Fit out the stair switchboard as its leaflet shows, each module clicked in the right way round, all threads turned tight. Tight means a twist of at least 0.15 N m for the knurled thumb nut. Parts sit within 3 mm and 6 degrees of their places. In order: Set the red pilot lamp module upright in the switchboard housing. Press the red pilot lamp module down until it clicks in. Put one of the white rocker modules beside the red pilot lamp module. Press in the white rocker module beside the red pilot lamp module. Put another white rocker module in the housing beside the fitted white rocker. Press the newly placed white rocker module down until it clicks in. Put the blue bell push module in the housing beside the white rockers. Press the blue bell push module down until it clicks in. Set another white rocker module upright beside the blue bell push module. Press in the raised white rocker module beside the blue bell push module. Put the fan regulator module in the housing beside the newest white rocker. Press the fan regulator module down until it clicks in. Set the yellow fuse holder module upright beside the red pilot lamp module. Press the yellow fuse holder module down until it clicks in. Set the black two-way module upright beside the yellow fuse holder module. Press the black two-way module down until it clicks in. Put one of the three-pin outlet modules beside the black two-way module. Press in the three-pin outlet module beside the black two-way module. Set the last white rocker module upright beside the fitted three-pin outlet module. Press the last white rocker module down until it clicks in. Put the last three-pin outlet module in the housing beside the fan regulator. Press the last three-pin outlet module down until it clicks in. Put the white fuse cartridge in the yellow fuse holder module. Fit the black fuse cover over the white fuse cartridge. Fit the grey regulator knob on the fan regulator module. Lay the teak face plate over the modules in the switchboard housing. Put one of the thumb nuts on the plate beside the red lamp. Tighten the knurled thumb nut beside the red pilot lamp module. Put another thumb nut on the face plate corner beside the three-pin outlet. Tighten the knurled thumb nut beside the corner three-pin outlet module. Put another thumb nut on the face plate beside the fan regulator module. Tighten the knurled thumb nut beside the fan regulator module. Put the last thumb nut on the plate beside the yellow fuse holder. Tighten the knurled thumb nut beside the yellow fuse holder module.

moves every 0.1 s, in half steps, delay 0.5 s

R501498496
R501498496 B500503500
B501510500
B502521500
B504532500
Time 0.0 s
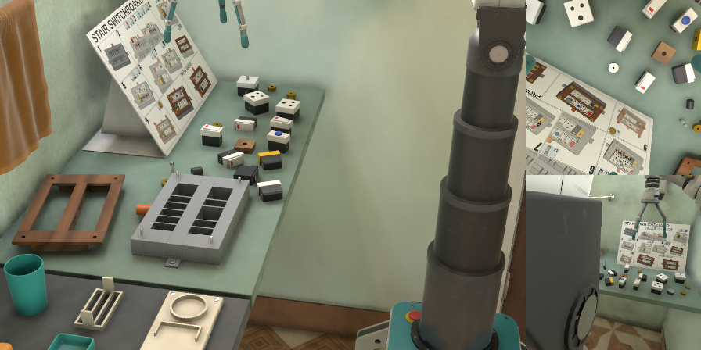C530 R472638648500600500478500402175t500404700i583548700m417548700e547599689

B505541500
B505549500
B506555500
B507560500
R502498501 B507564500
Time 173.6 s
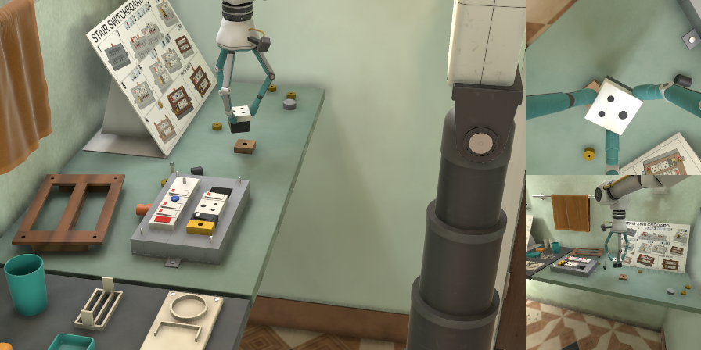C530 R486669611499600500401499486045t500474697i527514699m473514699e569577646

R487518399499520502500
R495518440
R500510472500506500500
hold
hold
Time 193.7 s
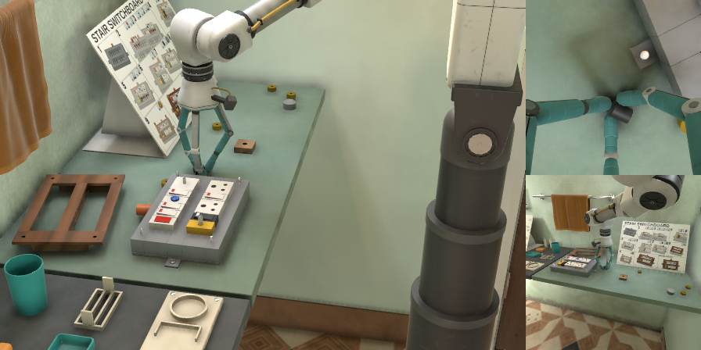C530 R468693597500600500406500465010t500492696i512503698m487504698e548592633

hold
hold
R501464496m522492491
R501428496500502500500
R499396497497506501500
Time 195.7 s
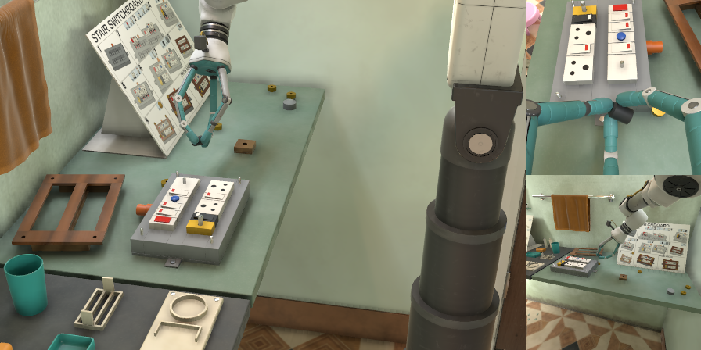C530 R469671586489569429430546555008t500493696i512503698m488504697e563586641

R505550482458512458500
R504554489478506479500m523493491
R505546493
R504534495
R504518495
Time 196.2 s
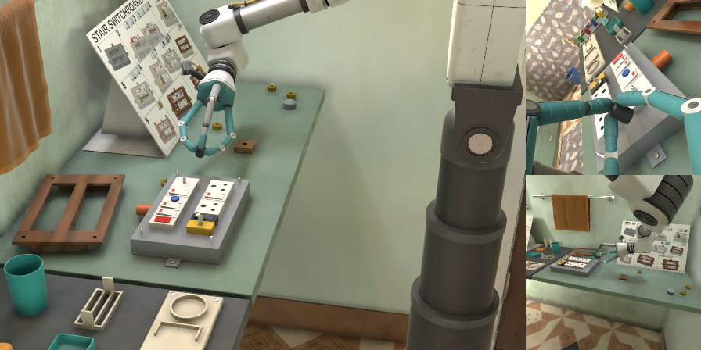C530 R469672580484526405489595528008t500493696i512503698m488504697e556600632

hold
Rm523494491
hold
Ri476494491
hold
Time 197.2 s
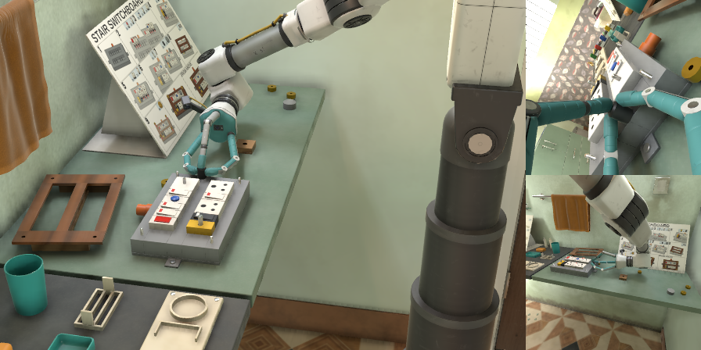C530 R469682578483514402503599513008t500493696i512503698m488504697e542610616

Rt500498500i501502500m498502500
R503496497t500498500i502502500
hold
hold
Rt500498500i501502500m499501500
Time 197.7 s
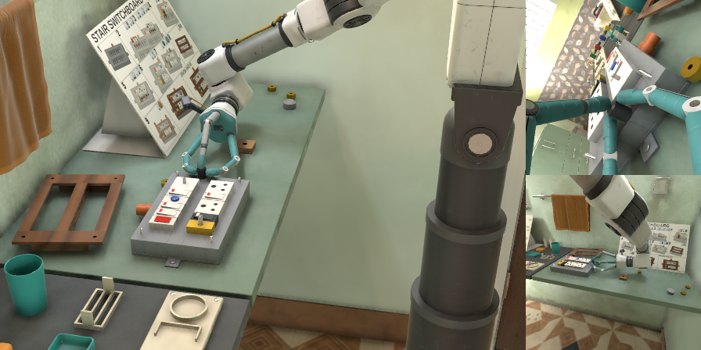C530 R469683578483514402503599514013t500490696i514503698m486504698e542610616

Rt500495502i501503501m499503501
Rt500494502i501504501m498503501
Rt500494502i501503501m499503501
Rt500497501i501503501m499502501
R504490506i502503501m499502501
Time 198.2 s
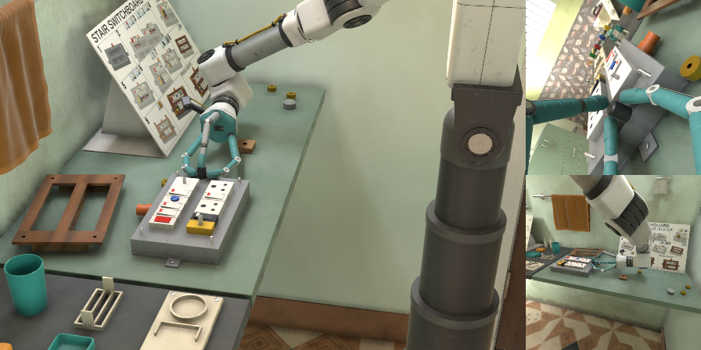C530 R469683578483514402503599514018t500488696i516505698m484506698e542610616

R507480522i502504501
R509460531
R508438529502500501500i500501500
R506430517512498502500i499499500m501500500
R506436502528496506500
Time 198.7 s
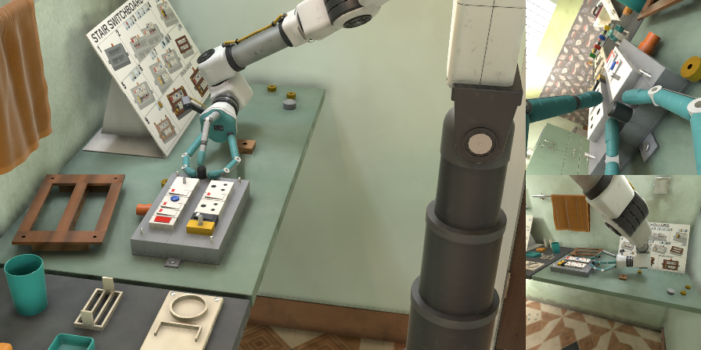C530 R469683579483514402503599514026t500480699i517508699m483509699e542610616

R504452491542496508500
R502466484550496510500
R501478481554494510500
R498484482554492510500
R498486482555490508500
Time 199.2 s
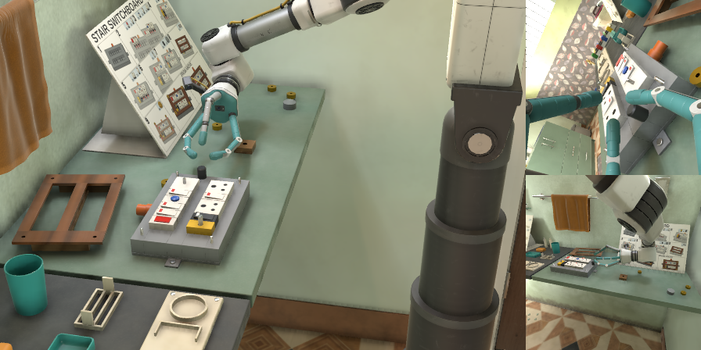C530 R470674584484518403502598518028t500480699i518511700m482510700e549606624

R498488482555488508500
R499486480555488506500
R497488480555486506500
R498488478556486504500
R498490478554484504500
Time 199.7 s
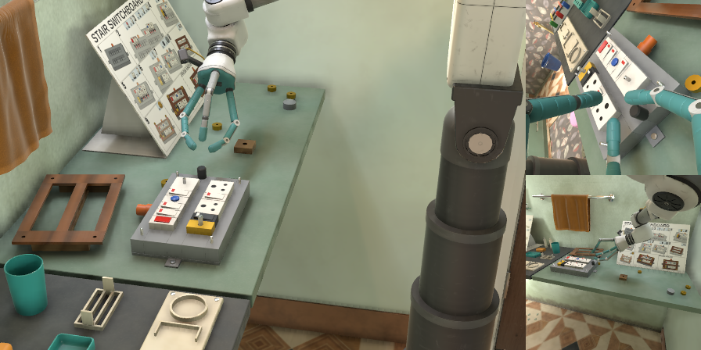C530 R470670582486552415494585553027t500480699i518510700m483510699e562591638

R498490478554484504500
R498492478555484502500
R496492477554482499500
R495492479554482499500
R495494479553482497500
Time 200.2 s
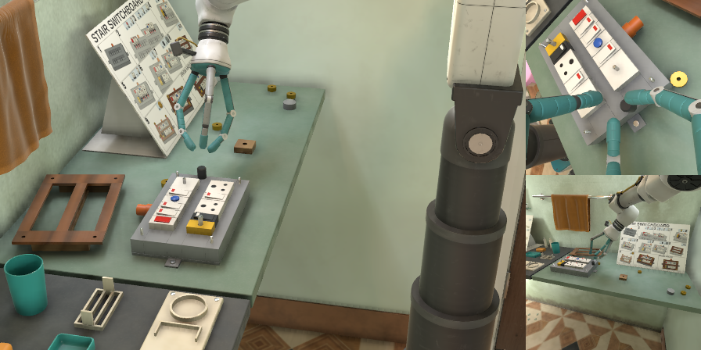C530 R470671580491581442485556581027t500480699i518510700m483510699e562583642

R498496478553482495500
R499494480545486496500
hold
hold
R503498499504498500500
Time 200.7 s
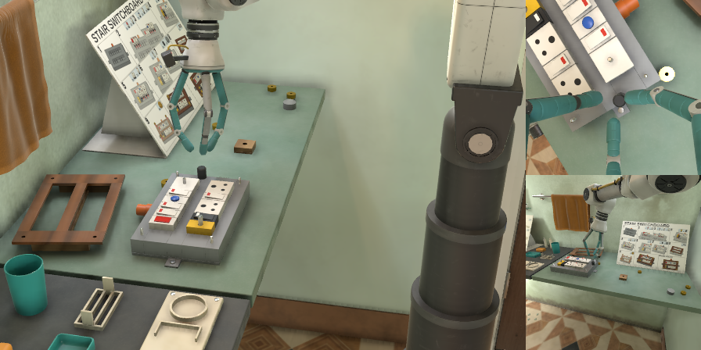C530 R470671579497597477473521594027t500480699i518510700m483510699e553583639

hold
hold
R500520500498500499500
R499540504
R501550503
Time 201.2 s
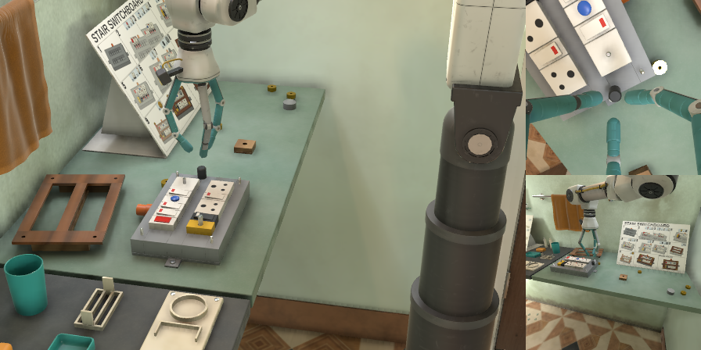C530 R470670578500600500466500594027t500480699i518510700m483510699e542586633

R502546501
R501540498e503510497
R503534499
R501522498
R501510498
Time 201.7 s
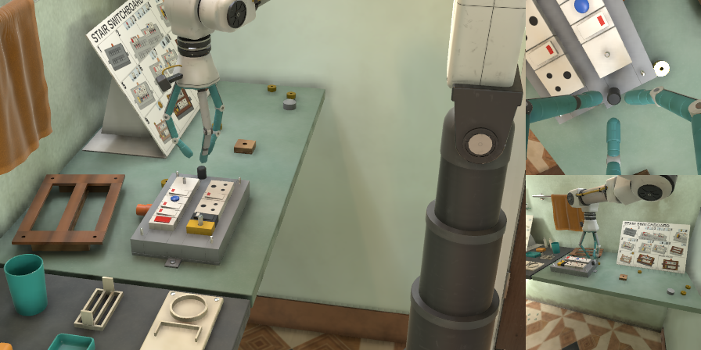C530 R469675578501600500465500594027t500480699i518510700m483510699e541587632

hold
Rt500502500i497498500m502498500
Rt500504500i495497500m504497500
Rm504497500
Rt500504500i496497500m504498500
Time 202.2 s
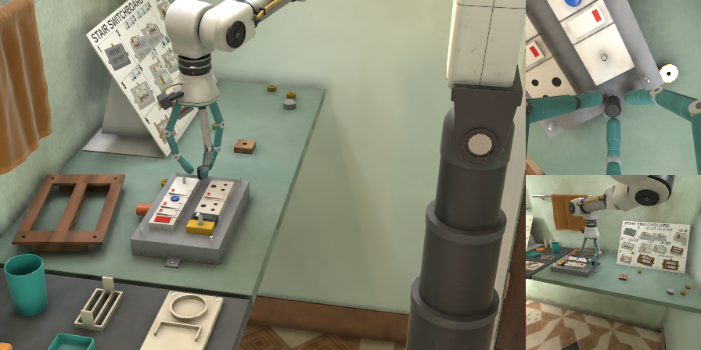C530 R469683578501600500465500594027t500480699i518510700m483510699e541590631

Rt500504500
Rt500508498i489493496m511494496
Rt500519492i474485487m526485487
Rt500526488i465480481m535480481
Rt500523490i469482484m530483484
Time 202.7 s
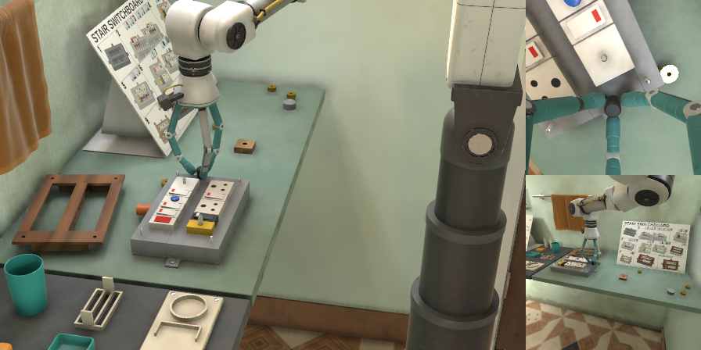C530 R469683578500600500465500594018t500484699i513508700m487507699e541590631

Rt500523490i467480482m533481482
Rt500525489i464478479m536479479
Rt500526488i463477478m538478478
Rt500527488
Ri462477478
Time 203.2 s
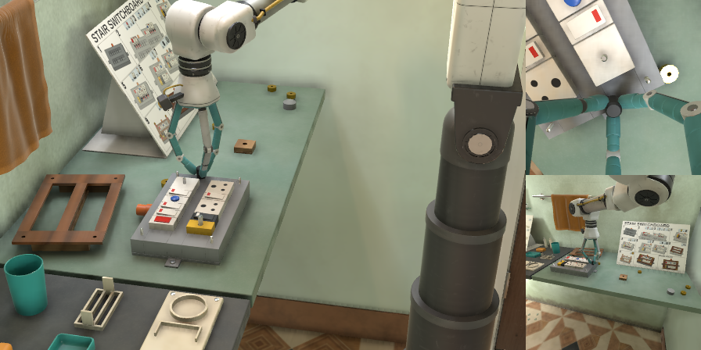C530 R469683578500600500465500594011t500488698i510506699m489506699e541590631

hold
R502482494
R502452488
R504434461
R507438419
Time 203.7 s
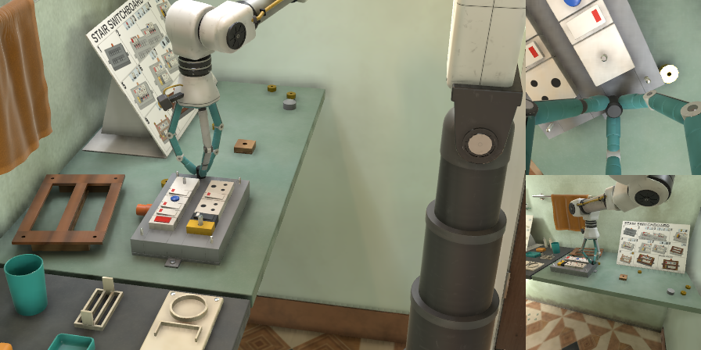C530 R469683578500600500465500594011t500489697i510507699m490506698e541590631

R510454380e450512462
R510470356e437520446
R510478350
R511482348t500526489i462477477m539479478
R511484361
R511488382
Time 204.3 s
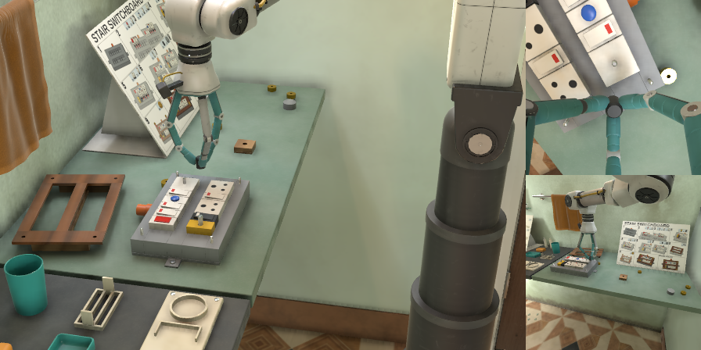C530 R470674573500600500465500594011t500489697i510507699m490506698e539589630

R508490417
R507494453
hold
R502498494
hold
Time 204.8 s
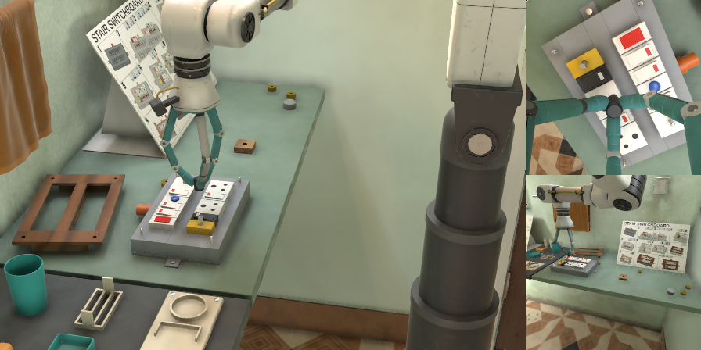C530 R471670542500600500465500594011t500489697i510507699m490506698e525595615

hold
R501510498e502498505
R503520499e505502504
R503530499e507506503
R503532499
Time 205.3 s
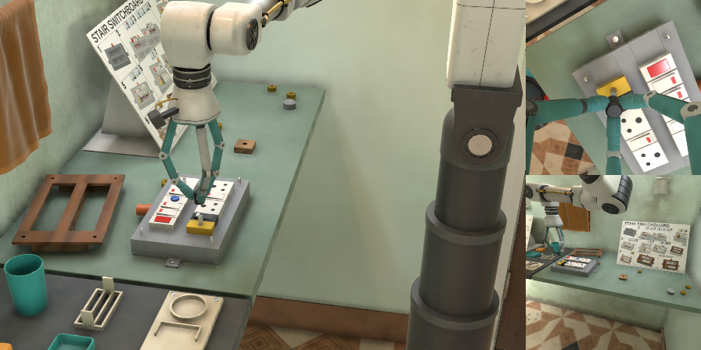C530 R472669531501600500465500594011t500489697i510507699m490506698e520597609

R503530499
R501524496t500525490m539479477
R501514498499500502500
hold
hold
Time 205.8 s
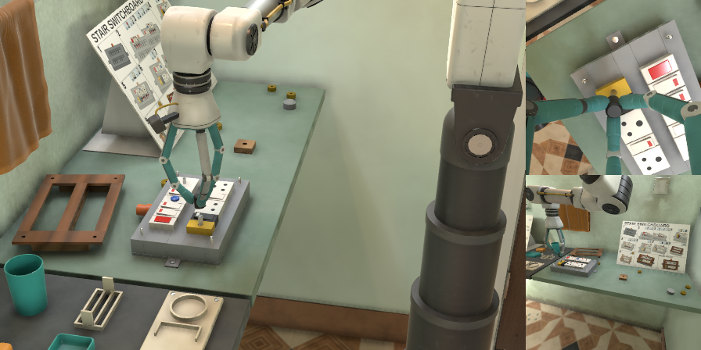C530 R472672532501600500465500594011t500489697i510507699m490506698e521597609

hold
R503506497
R501514496
R501522496
R501522498
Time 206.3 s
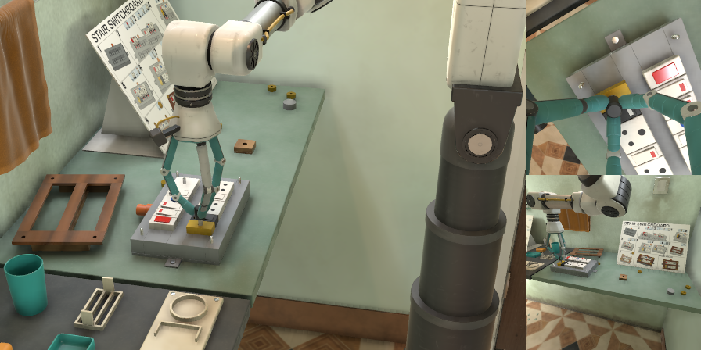C530 R472676532500600500465500594011t500489697i510507699m490506698e522599608

R503522499
R503522499
hold
hold
Rt500528488i463478479m537478479
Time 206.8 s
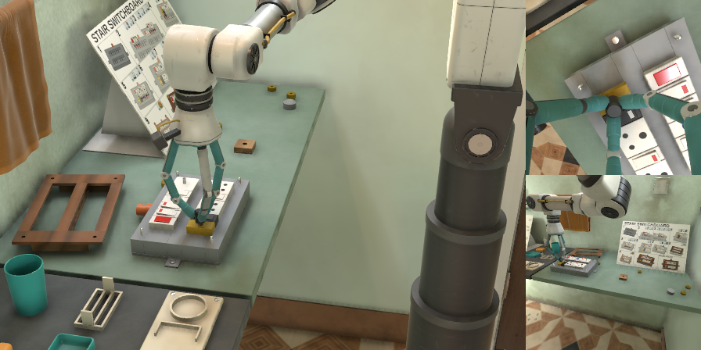C530 R472679531500600499465501594011t500489697i510507699m490506698e522600608

hold
R503518499
hold
R503510499
R503498499
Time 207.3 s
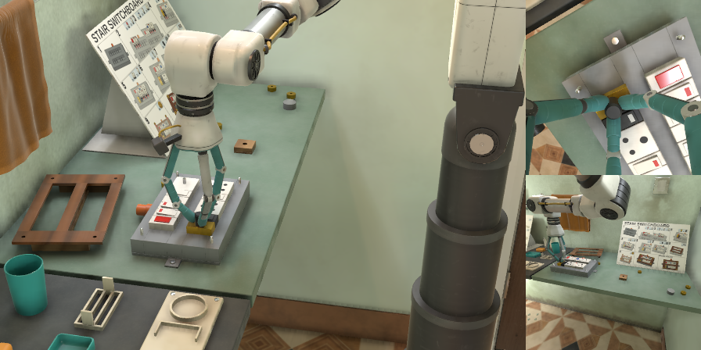C530 R472680531499600500465500594011t500488697i509506698m490506698e523601607

R503492499
hold
hold
hold
hold
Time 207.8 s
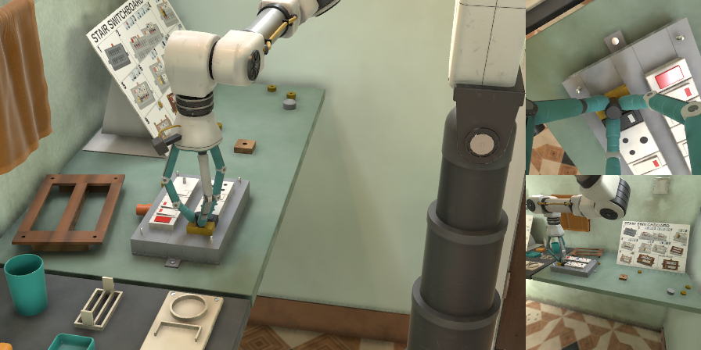C530 R472680531499600500465500594011t500489697i509507698m489506698e523601607

Rt500521492i471483486m529484486
Rt500507497i490494496m510494496
Rt500499500i501500500m499500500
Rt500499500i501500500m499501500
Rt500499500i501501500m499501500
Rt500499500m499501500
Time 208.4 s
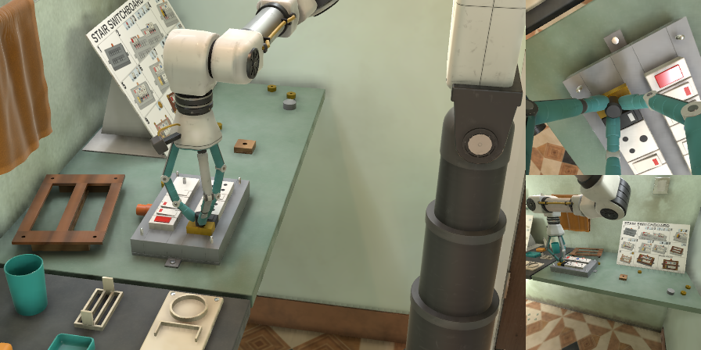C530 R472680531500600500465500594011t500488697i509507698m489506698e523601608

R501494498
R501472498i500500499
R504450506t500498500i501501500m499501500e494476517
R513452539t500491501i509505500m492505500e513468544
R526472578t500490502i510505501m491505501
R535490616i508504501m493504501
R543498634t500497501
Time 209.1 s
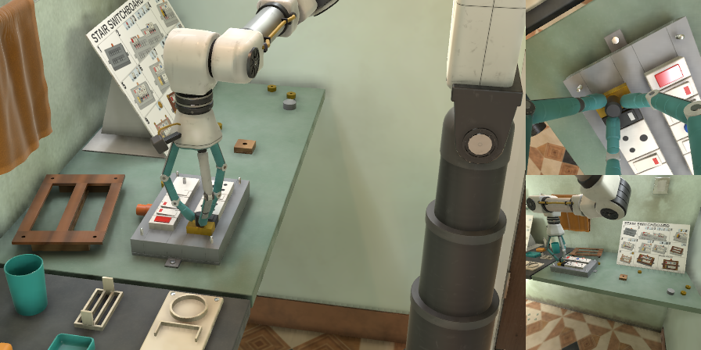C530 R472680532500600499465500594017t500485698i512508699m487507699e523601608

R544500643t500498500i502500500m499501500e598456597
R545502646m499501500e602450592
R545500646e603444584
R545502646
R543500645
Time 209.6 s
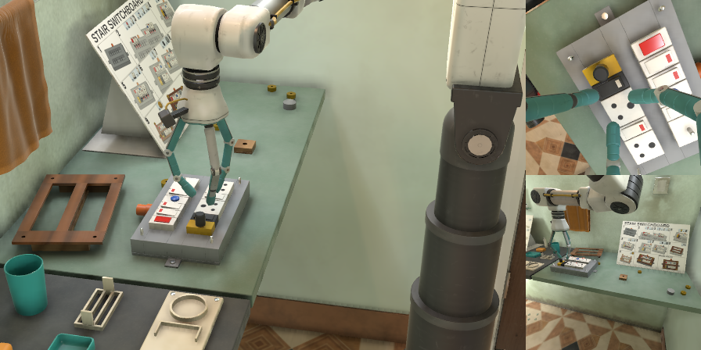C530 R475673543500600500465500594037t500475699i521513699m478512699e528596618

R543500645
R545500646
R545502646
R544500648
R545502646
